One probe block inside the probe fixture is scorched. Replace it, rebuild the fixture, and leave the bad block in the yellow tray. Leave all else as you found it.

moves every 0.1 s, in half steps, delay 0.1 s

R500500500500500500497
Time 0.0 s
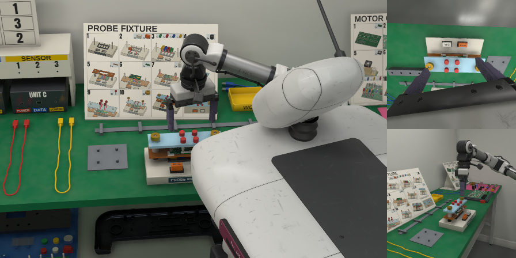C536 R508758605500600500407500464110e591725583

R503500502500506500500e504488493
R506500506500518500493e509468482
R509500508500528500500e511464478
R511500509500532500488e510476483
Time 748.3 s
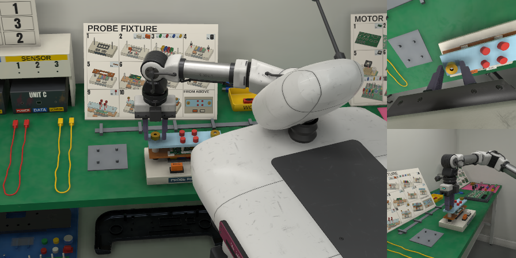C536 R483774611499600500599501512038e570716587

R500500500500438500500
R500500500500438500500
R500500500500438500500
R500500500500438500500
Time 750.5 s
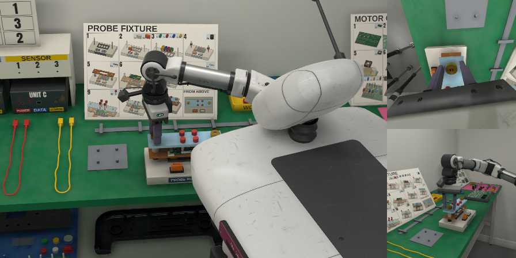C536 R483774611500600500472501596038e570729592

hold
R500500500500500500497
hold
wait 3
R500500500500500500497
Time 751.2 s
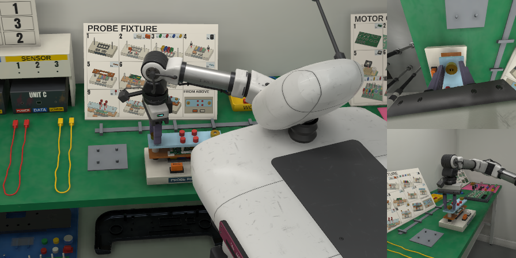C536 R483774611500600500472501596035e570729592

hold
R500500500500500500497
hold
R500500500500500500497
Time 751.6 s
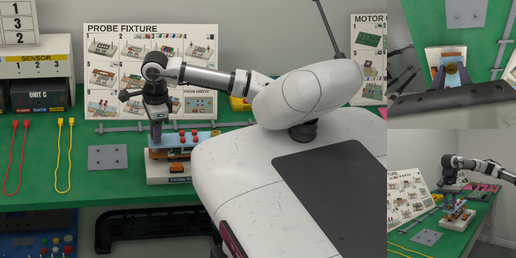C536 R483774611500600500472501596029e570729592

hold
R500500500500500500497
hold
R500500500500500500497
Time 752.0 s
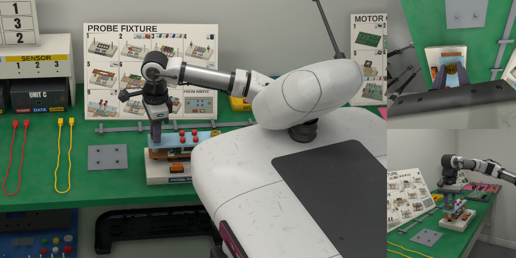C536 R483774611500600500472500596024e570729592

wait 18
R500500500500518500500
R500500500500550500500
R500500500500572500500
R500500500500580500500
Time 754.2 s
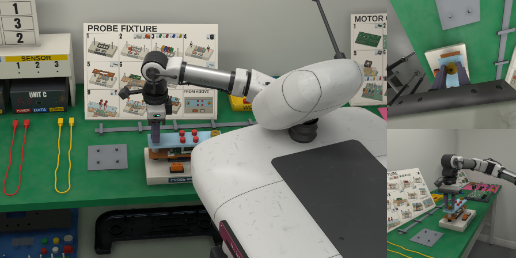C536 R483774611500600499495501600024e570728591

R500500500500580500500
R500500500500580500500
R500500500500580500500
R500500500500580500500
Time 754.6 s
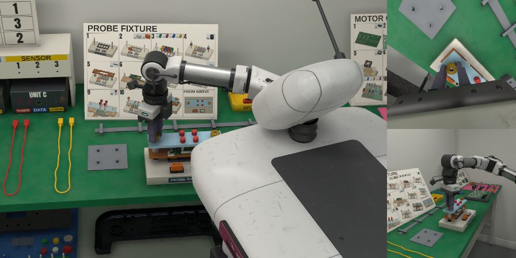C536 R483774611500600500552501585024e571724590

R500500500500580500500
R500500500500582500500
R500500500500582500500
R500500500500580500500
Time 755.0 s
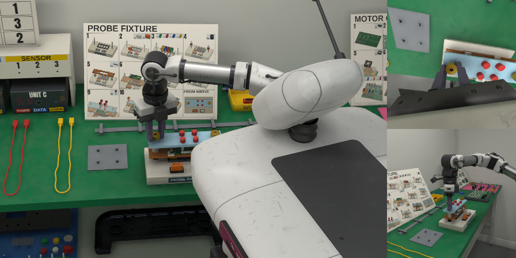C536 R483774611499600500591501541024e570719588

R500500500500580500500
R500500500500580500500
R500500500500580500500
R500500500500580500500
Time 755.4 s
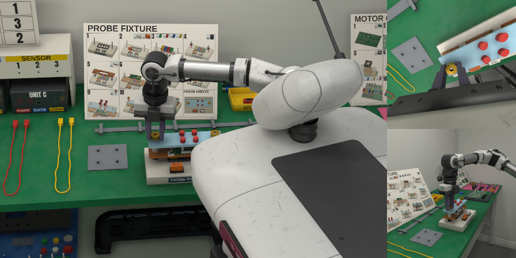C536 R483774611499600500598501482024e570713586

R500500500500580500500
R500500500500580500500
R500500500500580500500
R500500500500580500500
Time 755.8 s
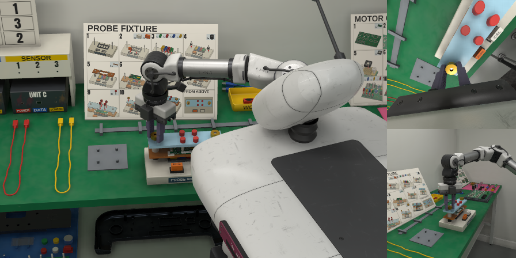C536 R483774611499600500572501430024e569707582

R500500500500580500500
R500500500500564500500
R500500500500532500500
hold
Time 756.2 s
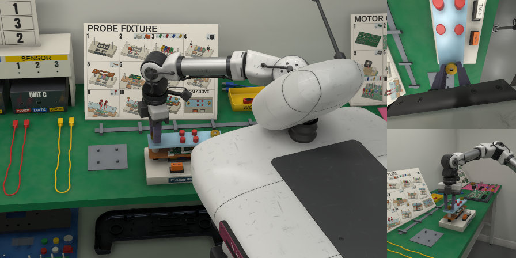C536 R483774611500600501529501404024e567703580

hold
R500500500500500500514
hold
hold
hold
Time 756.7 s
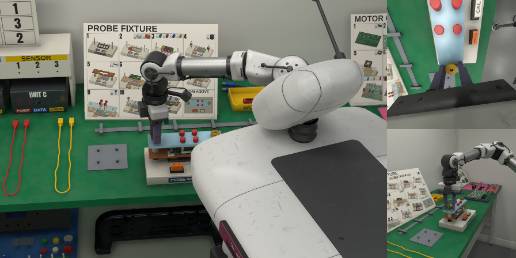C536 R483774611500600501528501404037e567703580

hold
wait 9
R500500500500486500500
R500500500500462500500
R500500500500444500500
